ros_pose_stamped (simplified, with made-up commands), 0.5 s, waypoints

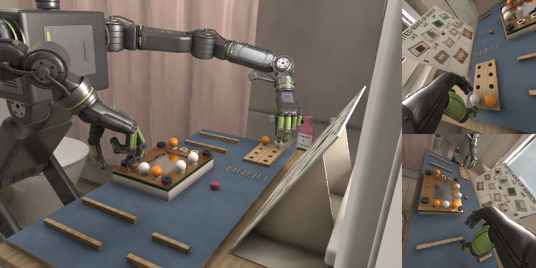R 453 -212 139, -1 0 -100, 58 82 -1, 37, tips 15 21 124, 24 73 125, 6 73 125, -10 40 66, -21 39 59. L 624 331 63, 0 0 -100, -50 86 0, 36, tips 15 -21 124, 24 -72 125, 6 -72 126, -10 -40 66, -22 -39 60. Base. Camera 894 -661 423, -46 82 -34, 87 50 3
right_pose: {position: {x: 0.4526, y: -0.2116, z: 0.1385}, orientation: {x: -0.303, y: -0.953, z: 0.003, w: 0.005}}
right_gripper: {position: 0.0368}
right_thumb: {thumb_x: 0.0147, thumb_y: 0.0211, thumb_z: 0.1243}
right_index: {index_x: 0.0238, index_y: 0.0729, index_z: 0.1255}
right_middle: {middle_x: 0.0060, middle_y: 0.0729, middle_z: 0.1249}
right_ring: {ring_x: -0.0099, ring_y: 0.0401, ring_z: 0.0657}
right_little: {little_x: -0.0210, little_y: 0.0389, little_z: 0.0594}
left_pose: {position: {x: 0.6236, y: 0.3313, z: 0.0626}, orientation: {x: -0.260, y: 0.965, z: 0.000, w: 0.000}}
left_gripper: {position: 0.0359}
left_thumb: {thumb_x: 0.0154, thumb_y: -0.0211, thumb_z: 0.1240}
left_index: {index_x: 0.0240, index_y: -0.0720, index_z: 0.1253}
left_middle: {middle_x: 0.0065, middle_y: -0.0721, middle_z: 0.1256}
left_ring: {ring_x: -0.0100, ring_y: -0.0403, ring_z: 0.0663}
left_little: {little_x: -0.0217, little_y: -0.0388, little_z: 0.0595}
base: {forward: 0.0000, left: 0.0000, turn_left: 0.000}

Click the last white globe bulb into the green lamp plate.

right_pose: {position: {x: 0.4524, y: -0.2117, z: 0.1384}, orientation: {x: -0.303, y: -0.953, z: 0.003, w: 0.005}}
right_gripper: {position: 0.0378}
right_middle: {middle_x: 0.0060, middle_y: 0.0732, middle_z: 0.1249}
right_ring: {ring_x: -0.0100, ring_y: 0.0400, ring_z: 0.0649}
right_little: {little_x: -0.0214, little_y: 0.0389, little_z: 0.0593}
left_pose: {position: {x: 0.6235, y: 0.3313, z: 0.0477}, orientation: {x: -0.261, y: 0.965, z: 0.000, w: 0.000}}
left_gripper: {position: 0.0172}
left_thumb: {thumb_x: 0.0154, thumb_y: -0.0317, thumb_z: 0.1232}
left_index: {index_x: 0.0236, index_y: -0.0609, index_z: 0.1249}
left_middle: {middle_x: 0.0065, middle_y: -0.0601, middle_z: 0.1248}
left_ring: {ring_x: -0.0100, ring_y: -0.0405, ring_z: 0.0661}
left_little: {little_x: -0.0214, little_y: -0.0388, little_z: 0.0596}
base: {forward: -0.0003, left: 0.0002, turn_left: 0.000}
